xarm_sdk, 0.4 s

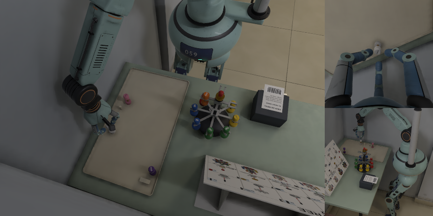R 531 -235 884, -1 0 -100, 53 -85 -1, 32, tips 0 -25 147, 21 12 146, -21 12 146. Base. Camera 770 129 1677, -41 -20 -89, -32 95 -7
arm.set_servo_cartesian([530.5, -235.1, 884.2, -179.7, 0.2, 32.3])
arm.set_gripper_position(193)
arm.move_thumb(0.0, -24.5, 146.5)
arm.move_index(20.7, 12.1, 146.0)
arm.move_middle(-20.7, 11.9, 146.3)
base.move(0.0, 0.0, 0.0)

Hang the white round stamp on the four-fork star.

arm.set_servo_cartesian([525.4, -237.4, 854.7, -180.1, 0.1, 31.9])
arm.move_thumb(0.0, -24.1, 146.5)
arm.move_index(20.8, 12.1, 146.0)
arm.move_middle(-20.8, 11.8, 146.3)
